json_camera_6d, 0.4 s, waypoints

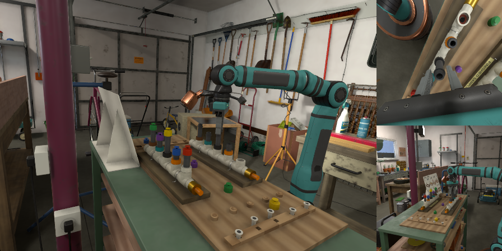R 129 20 924, -5 97 22, -31 19 -93, 36. Camera 376, 6 -97 -22
{"arm": {"position": [0.129, 0.020, 0.924], "rotation": [0.950, 0.116, -0.291, -0.309, 0.194, -0.931], "gripper": 0.036}}

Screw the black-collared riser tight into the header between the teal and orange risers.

{"arm": {"position": [0.129, 0.019, 0.924], "rotation": [0.788, -0.092, 0.608, 0.613, 0.207, -0.763], "gripper": 0.036}}
